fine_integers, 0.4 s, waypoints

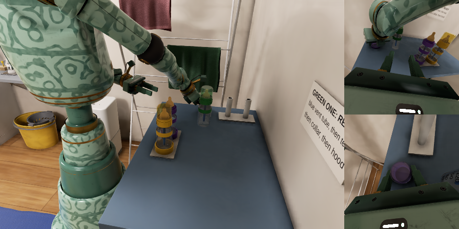R 558 27 26, 67 -4 -74, -6 -100 0, 49. L 306 48 122, 75 -64 -17, -65 -76 0, 40. Base. Camera 166 -850 502, 22 85 -48, 97 -24 2
55790,2692,2640,29073,-805,11308,4893,30620,4779,12213,19819,-7227,16695,4025,0,0,0

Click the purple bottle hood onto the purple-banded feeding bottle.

53246,654,15855,28910,-1209,11285,4626,30621,4773,12214,19819,-7229,16695,4025,2,1,3
